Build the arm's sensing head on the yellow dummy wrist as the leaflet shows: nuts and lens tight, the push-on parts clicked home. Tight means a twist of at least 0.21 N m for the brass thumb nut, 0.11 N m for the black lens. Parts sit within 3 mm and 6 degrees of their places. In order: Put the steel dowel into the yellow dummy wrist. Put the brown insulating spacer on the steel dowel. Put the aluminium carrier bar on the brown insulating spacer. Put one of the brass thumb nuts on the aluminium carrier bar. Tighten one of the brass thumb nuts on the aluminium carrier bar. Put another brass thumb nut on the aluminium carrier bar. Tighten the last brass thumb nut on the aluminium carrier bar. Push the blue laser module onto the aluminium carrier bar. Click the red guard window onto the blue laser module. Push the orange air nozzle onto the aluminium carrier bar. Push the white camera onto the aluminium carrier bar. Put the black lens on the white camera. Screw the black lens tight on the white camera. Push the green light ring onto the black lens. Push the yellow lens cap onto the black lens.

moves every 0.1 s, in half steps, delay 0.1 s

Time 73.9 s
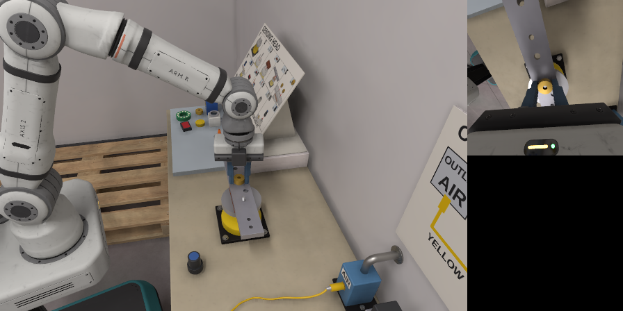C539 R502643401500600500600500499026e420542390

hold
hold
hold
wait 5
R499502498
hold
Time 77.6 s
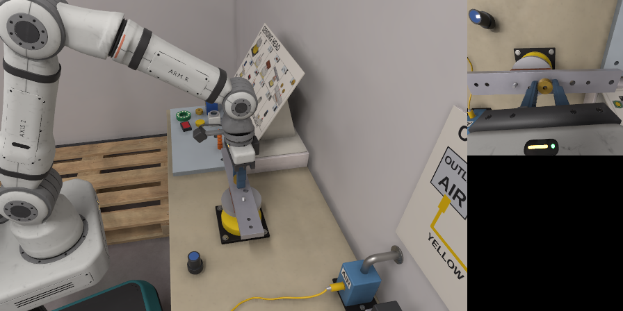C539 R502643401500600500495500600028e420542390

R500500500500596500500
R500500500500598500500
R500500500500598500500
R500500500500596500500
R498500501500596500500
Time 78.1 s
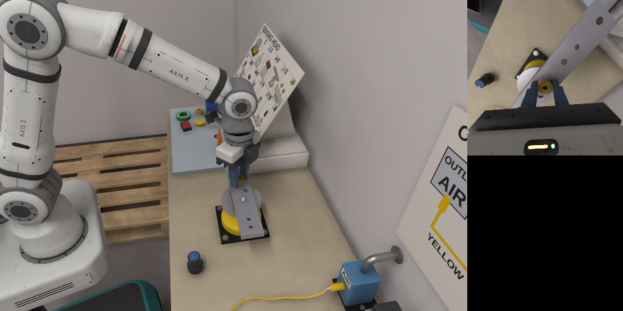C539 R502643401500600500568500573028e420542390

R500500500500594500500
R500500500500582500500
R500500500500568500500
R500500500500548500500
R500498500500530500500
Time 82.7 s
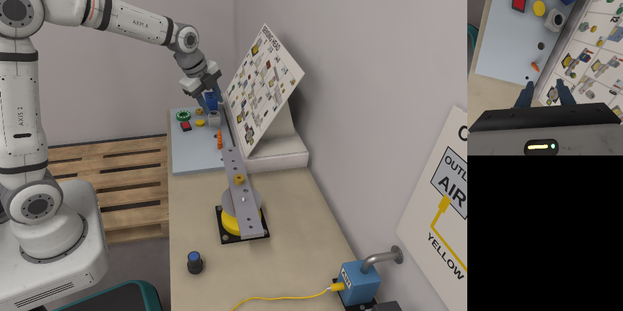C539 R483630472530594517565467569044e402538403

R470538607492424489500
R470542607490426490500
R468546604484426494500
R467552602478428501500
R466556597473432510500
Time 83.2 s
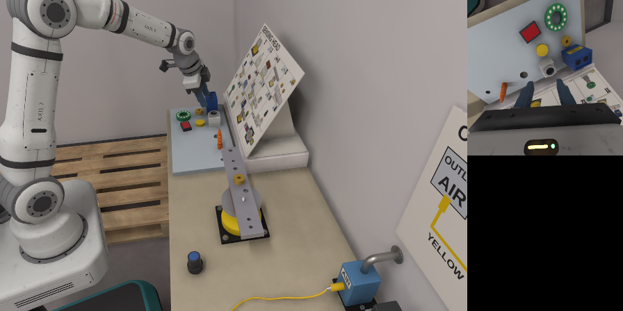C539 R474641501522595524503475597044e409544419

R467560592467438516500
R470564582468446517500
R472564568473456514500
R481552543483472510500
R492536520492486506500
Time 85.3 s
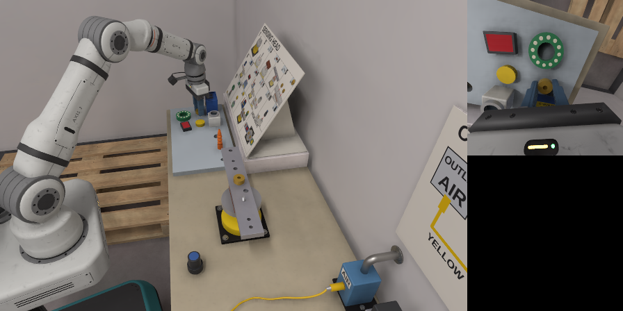C539 R465668524500600500452500588027e422570451

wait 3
R500492500
R500480500
R501456494
R502432489
R507414475
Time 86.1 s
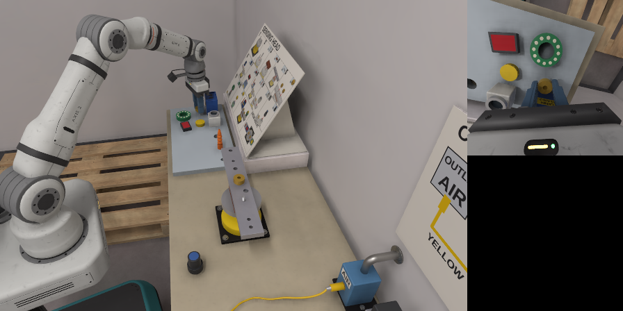C539 R465662523500600500452500588027e420567449

R510406461
R512410445
R517418434
R521428426
R522434421500498500500
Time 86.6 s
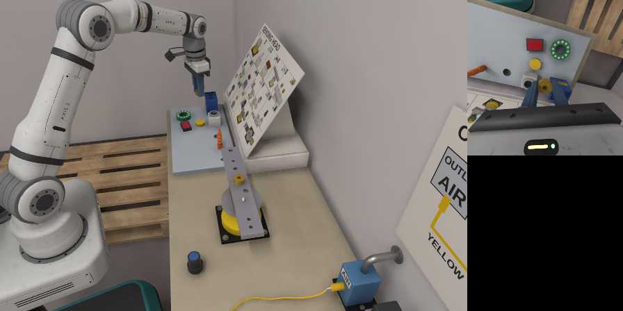C539 R469638510500600500452500588027e417554434

R523442415507494495500
R525446414513488491500
R527452413517482486500
R529458413519478482500
R529462413517478478500
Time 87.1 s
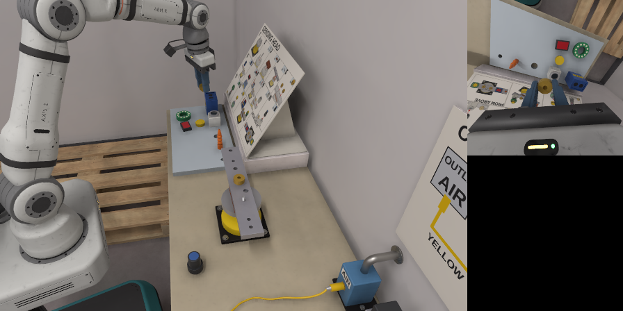C539 R476625489506599509444496583027e411544417

R529466416514478475500
R529472416510476476500
R529474413505474477500
R529478406497474478500
R528482402487472482500
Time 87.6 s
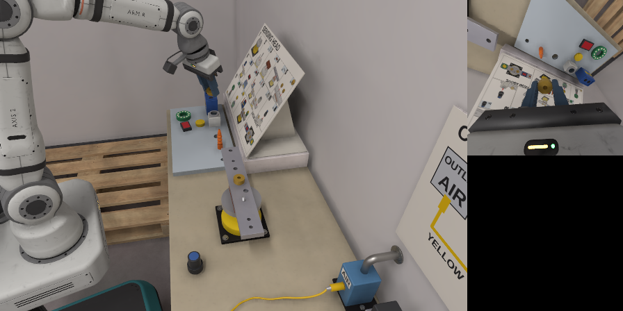C539 R484616466523594525426500568027e398536398

R528486402484472487500
R527490400480472489500
R527492400480472489500
R527496400479472491500
R527502400479472491500
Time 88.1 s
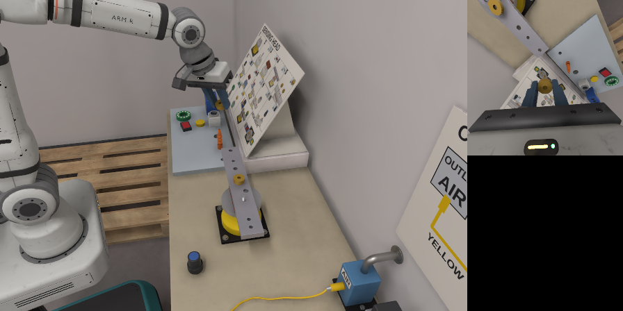C539 R492613439529594520412518544027e392535390

R527506400478472493500
R526510401477472502500
R524516402477474509500
R522526406479476515500
R519532409481476518500
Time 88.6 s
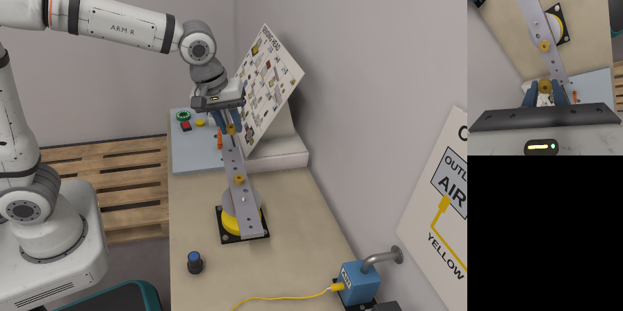C539 R499615412527596509405525515027e395535388

R519544413485476523500
R519556416488476525500
R513568432492480523500
R508572453495484518500
R503558476498488511500
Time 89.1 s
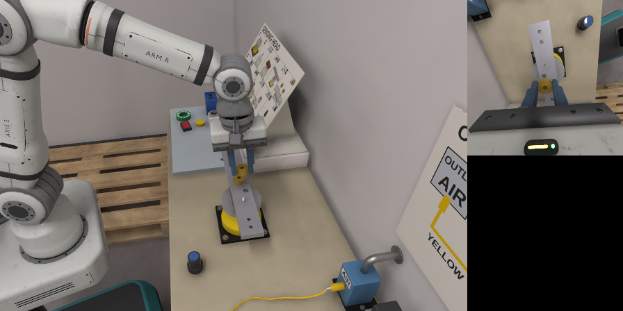C539 R504628389506600501401506492027e412539386

R500538490499494506500
R499516498500498503500
hold
hold
hold
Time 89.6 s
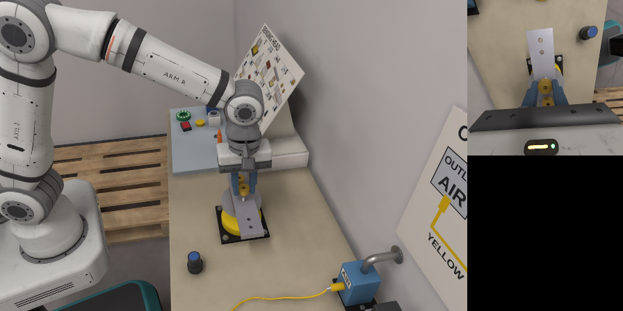C539 R504637386500600500401500486027e419541385

R499504498
R499508498
R500512500
R500516500
R500516500
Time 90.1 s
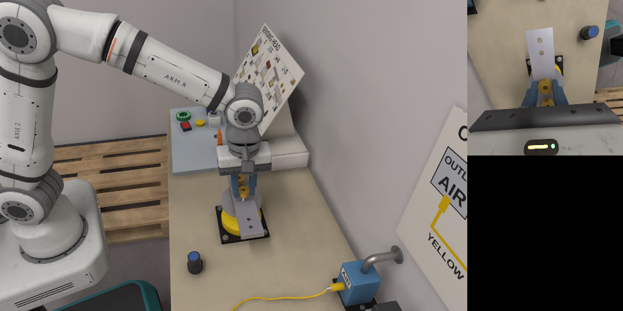C539 R504639386500600500401500486027e420542385

R500512500
R500508500
R500504500
hold
hold
R500502500500542500500
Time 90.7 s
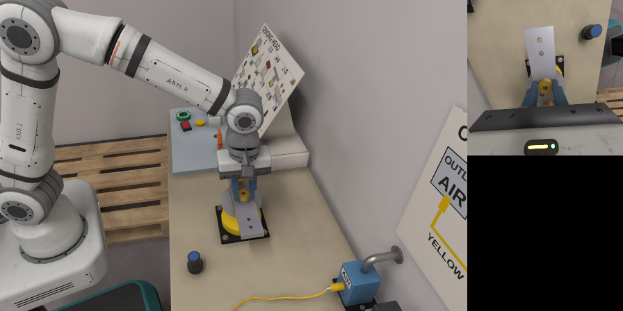C539 R504642386500600500401500486027e421542385

R500502500500586500500
R500502500500602500500
R500502500500604500500
R500502500500604500500
R500502500500604500500
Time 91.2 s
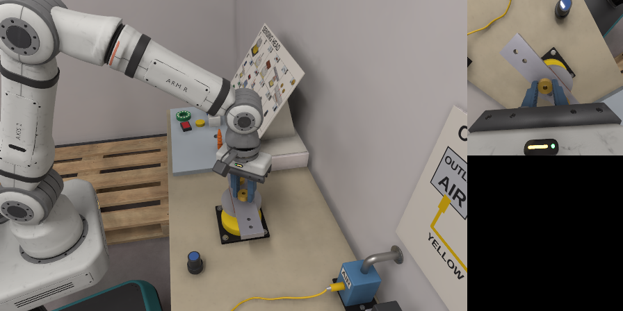C539 R504642386500600500420500560027e420542385

R500502500500604500500
R500502500500604500500
R500502500500604500500
R500502500500604500500
R500502500500604500500
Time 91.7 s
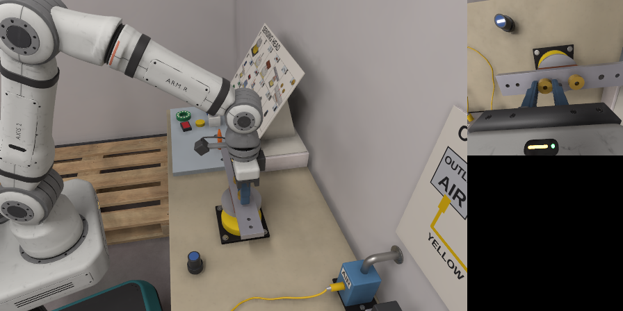C539 R504642386500600500504500600027e420542385

R500502500500604500500
R500502500500604500500
R500502500500604500500
R500502500500604500500
R500502500500604500500
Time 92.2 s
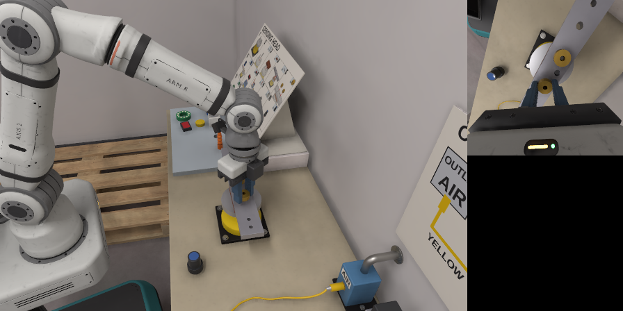C539 R504642386500600500579500561027e421542386

R500502500500604500500
R500502500502604499500
R500502500502604499500
R500502500500604500500
R500502500500604500500
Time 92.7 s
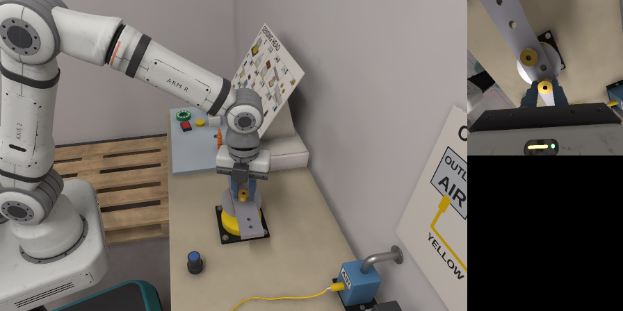C539 R504642386500600500592500460027e421542386

R500502500500604500500
R500502500500604500500
R500500500500596500511
R500500500500560500500
R500500500500522500500
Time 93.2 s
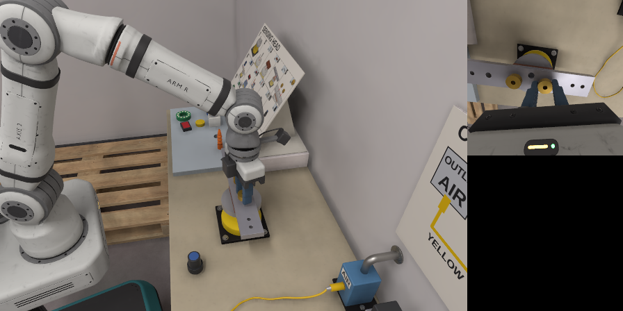C539 R504642386500600500525500403032e421542385

hold
hold
hold
R500498500500454500500
R500500500500406500500
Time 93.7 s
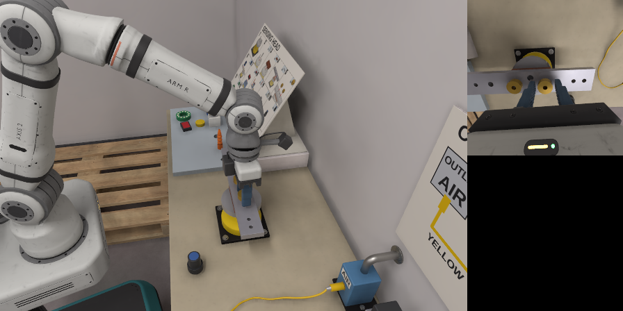C539 R504642386500600500525500403038e421542385

R500500500500390500500
R500500500500390500500
R500500500500388500500
R499500498500388500500
R499500498500390500500
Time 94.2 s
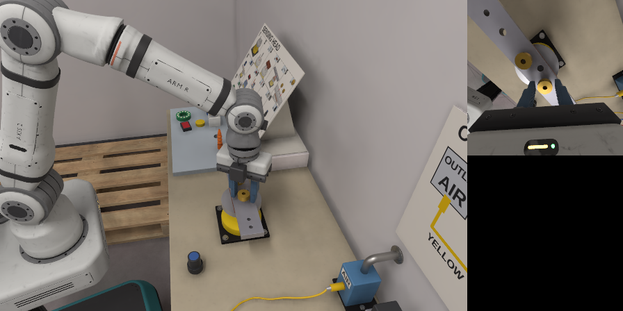C539 R504642386500600500596500472038e421542386

R500498500500390500500
R498498501500388500500
R498500501500388500500
R500500500500390500500
R500500500501390502500
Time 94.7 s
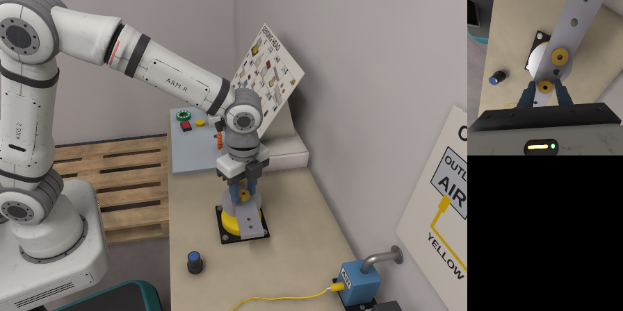C539 R504642386500600500572500569038e420542386

R500500500500388500500
R500500500500388500500
R500500500500390500500
R500500500500390500500
R499500498500388500500
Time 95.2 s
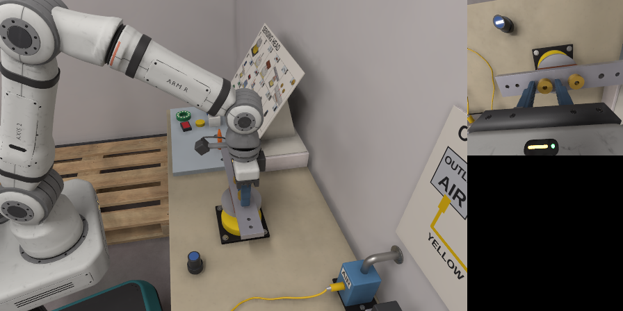C539 R504642386500600500467500594038e421542385

R499500498500388500500
R500500500500390500500
R500500500499390498500
R500498500499388498500
R500498500500388500500
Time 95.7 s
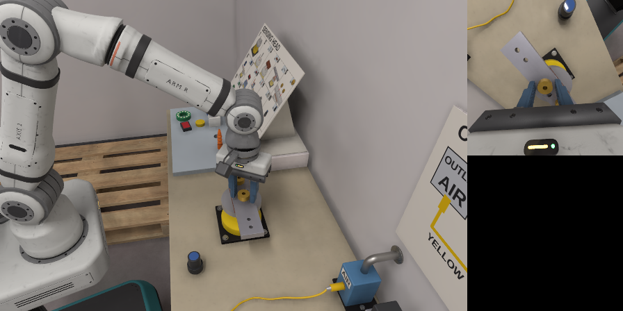C539 R504642386500600500404500528038e421542385

R500500500500390500500
R500502500500390500500
R500500500500388500500
R500500500500388500500
R500500500500390500500
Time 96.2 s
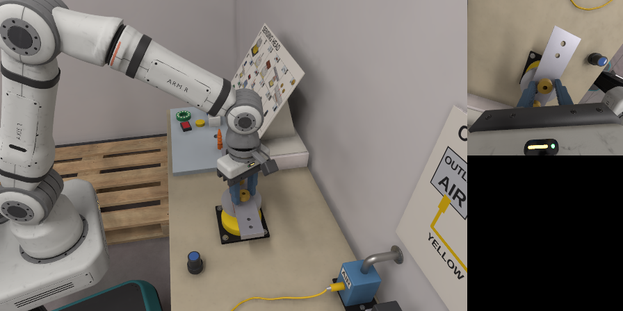C539 R504642386500600500428500431038e421542385

R500498500500398500500
R500498500500436500500
R500500500500476500500
hold
R500500500500500500463
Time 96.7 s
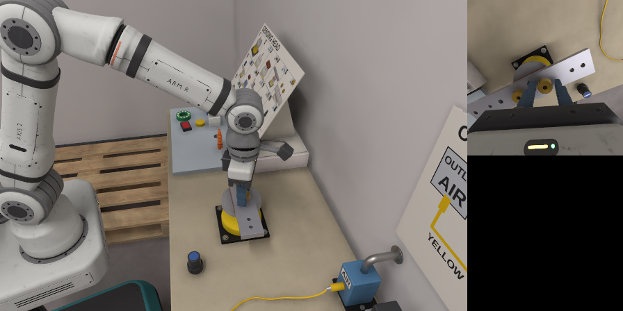C539 R504642386500600500480500402038e421542385

hold
hold
hold
R500500500502508499500
R500500500502548499500
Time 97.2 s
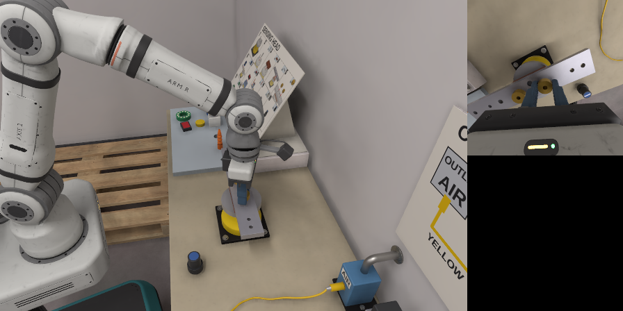C539 R504642386500600500478500403027e421542385

R500500500500588500500
R500500500500608500500
R500500500500612500500
R500500500500610500500
R500500500500610500500
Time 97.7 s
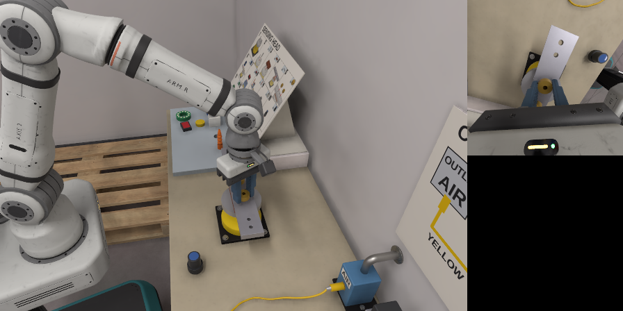C539 R504642386500600500412500452027e421542385

R500500500500612500500
R500500500500612500500
R500500500500610500500
R500500500500610500500
R500500500500612500500
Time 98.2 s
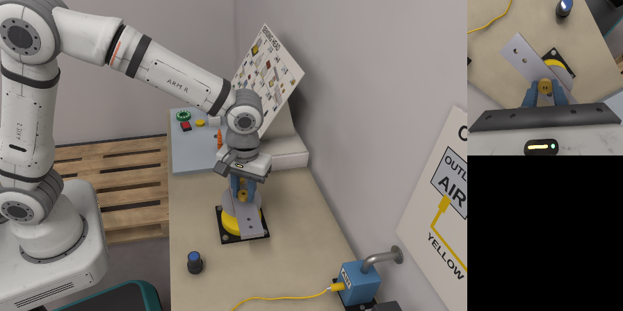C539 R504642386500600500420500560027e421542385

R500500500500612500500
R500500500500612500500
R500500500500612500500
R500500500500610500500
R500500500500610500500
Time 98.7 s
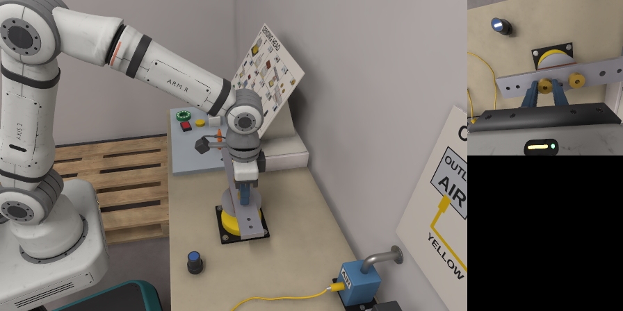C539 R504642386500600500503500600027e421542386

R500500500500612500500
R500500500500612500500
R500500500500610500500
R500500500500610500500
R500500500500612500500
